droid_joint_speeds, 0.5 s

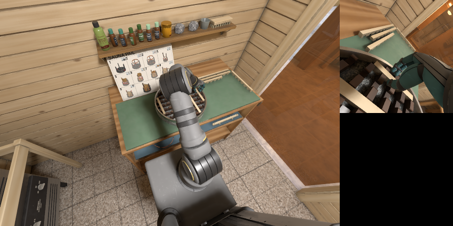R joints -6 49 -34 90 -25 36 92, 501 -270 80, 0 -7 -100, 2 -100 7, 19, tips 13 24 105, 20 56 105, 6 55 105. Torso joints 521. Base. Head -22 56. Camera 6 132 721, 51 -21 -83, -37 -93 0

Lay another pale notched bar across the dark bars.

[-0.01, -0.11, -0.01, 0.01, 0.00, 0.07, -0.06, 0.76, 0.000, 0.000, 0.000, 0.000, 0.000, 0.000, -0.002, 0.002, 0.000, 0.000, 0.000, 0.000, 0.000, 0.00, 0.00]
